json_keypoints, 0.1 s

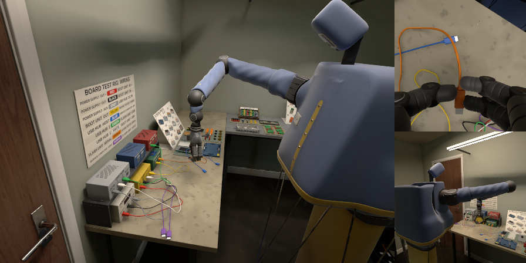R 581 -292 123, -1 3 -100, -33 94 3, 5, tips 0 -16 158, 15 9 160, -15 15 159. Base. Camera 531 771 739, 4 -92 -38, -100 -6 5
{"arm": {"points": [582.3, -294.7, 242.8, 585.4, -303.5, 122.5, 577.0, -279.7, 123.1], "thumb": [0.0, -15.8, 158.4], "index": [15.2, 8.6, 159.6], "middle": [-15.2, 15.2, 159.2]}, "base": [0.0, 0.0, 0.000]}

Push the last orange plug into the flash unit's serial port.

{"arm": {"points": [601.9, -336.4, 273.1, 600.5, -340.3, 152.8, 595.9, -320.9, 153.9], "thumb": [0.0, 0.6, 148.0], "index": [15.2, -4.4, 151.8], "middle": [-15.2, 2.7, 152.6]}, "base": [0.0, 0.1, 0.000]}
